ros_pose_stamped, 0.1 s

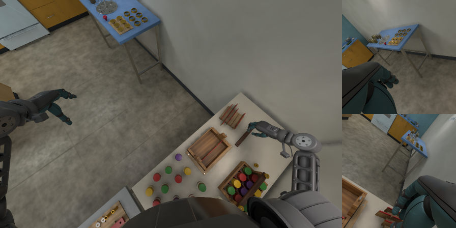R 257 -504 1051, 5 0 -100, 90 44 5, 12, tips 15 33 124, 24 60 125, 6 61 125, -10 40 66. L 460 363 1290, 0 0 -100, -100 0 0, 96, tips 15 12 123, 21 -106 124, 4 -106 125, -13 -107 122. Base. Camera 213 -10 1722, 33 -6 -94, -18 -98 0
right_pose: {position: {x: 0.2569, y: -0.5045, z: 1.0507}, orientation: {x: 0.528, y: 0.849, z: 0.016, w: 0.022}}
right_gripper: {position: 0.0124}
right_thumb: {thumb_x: 0.0151, thumb_y: 0.0329, thumb_z: 0.1243}
right_index: {index_x: 0.0235, index_y: 0.0600, index_z: 0.1248}
right_middle: {middle_x: 0.0063, middle_y: 0.0608, middle_z: 0.1250}
right_ring: {ring_x: -0.0102, ring_y: 0.0404, ring_z: 0.0661}
left_pose: {position: {x: 0.4604, y: 0.3632, z: 1.2902}, orientation: {x: -0.707, y: 0.707, z: 0.000, w: 0.000}}
left_gripper: {position: 0.0960}
left_thumb: {thumb_x: 0.0151, thumb_y: 0.0120, thumb_z: 0.1231}
left_index: {index_x: 0.0211, index_y: -0.1057, index_z: 0.1242}
left_middle: {middle_x: 0.0040, middle_y: -0.1062, middle_z: 0.1253}
left_ring: {ring_x: -0.0125, ring_y: -0.1069, ring_z: 0.1215}
base: {forward: 0.0000, left: 0.0000, turn_left: 0.000}

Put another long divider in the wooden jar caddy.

right_pose: {position: {x: 0.3082, y: -0.5177, z: 1.0447}, orientation: {x: 0.510, y: 0.860, z: 0.015, w: 0.018}}
right_gripper: {position: 0.0126}
right_thumb: {thumb_x: 0.0151, thumb_y: 0.0327, thumb_z: 0.1244}
right_index: {index_x: 0.0235, index_y: 0.0599, index_z: 0.1248}
right_middle: {middle_x: 0.0063, middle_y: 0.0606, middle_z: 0.1249}
right_ring: {ring_x: -0.0102, ring_y: 0.0403, ring_z: 0.0658}
base: {forward: -0.0001, left: 0.0002, turn_left: 0.000}
